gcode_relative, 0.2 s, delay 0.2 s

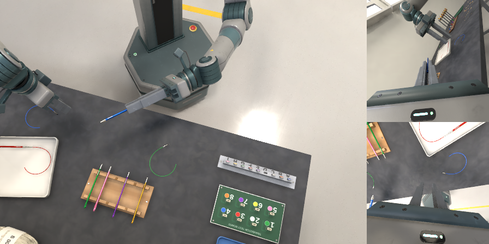R 455 -579 964, 0 16 -99, -92 -38 -6, 28. L 582 -399 1008, 0 -100 0, -67 0 -74, 5. Camera 947 -422 1775, -31 17 -94, 48 88 0

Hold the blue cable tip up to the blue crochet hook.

T1 G91 G1 X-15.7 Y-13.0 Z-13.5 A-2.6 B1.3 C-22.3 S27.5
T2 G91 G1 X0.0 Y0.0 Z0.0 A0.0 B0.0 C0.0 S0.4
